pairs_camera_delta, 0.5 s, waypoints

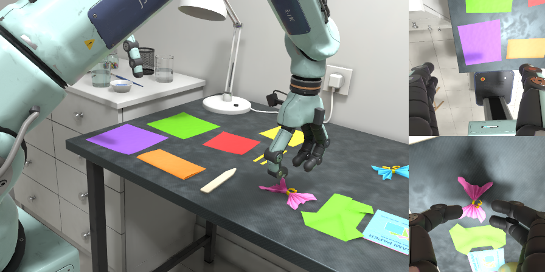R 189 75 887, -5 92 38, 76 -21 62, 46, tips 0 -35 159, 15 33 160, -15 33 160. L -232 -186 1049, -6 92 38, 77 28 -57, 152, tips 0 92 177, 15 -91 178, -15 -91 178. Camera 1199, 5 -92 -38

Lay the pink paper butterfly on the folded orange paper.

R: position x=-4 y=+47 z=+21 grip=+1 thumb thumb_x=+0 thumb_y=+0 thumb_z=+0 index index_x=+0 index_y=+1 index_z=+0 middle middle_x=+0 middle_y=+0 middle_z=+1 | L: position x=+0 y=+0 z=+0 rotation rx=+0.0 ry=+0.1 rz=+0.1 thumb thumb_x=+0 thumb_y=+0 thumb_z=+0 index index_x=+0 index_y=+0 index_z=+0 middle middle_x=+0 middle_y=+0 middle_z=+0
